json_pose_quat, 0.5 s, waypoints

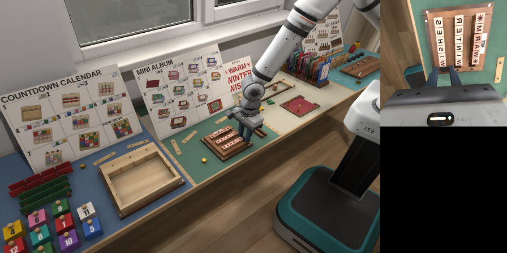R 409 -375 779, 1 -1 -100, -18 -98 0, 27. Base. Camera 1018 -24 1416, -51 -56 -65, -72 69 -3
{"arm": {"position": [0.409, -0.375, 0.779], "rotation": [0.002, 0.996, -0.090, 0.003], "gripper": 0.027}, "base": [0.000, 0.000, 0.000]}

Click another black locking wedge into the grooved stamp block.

{"arm": {"position": [0.387, -0.380, 0.818], "rotation": [0.003, 0.996, -0.090, 0.004]}}
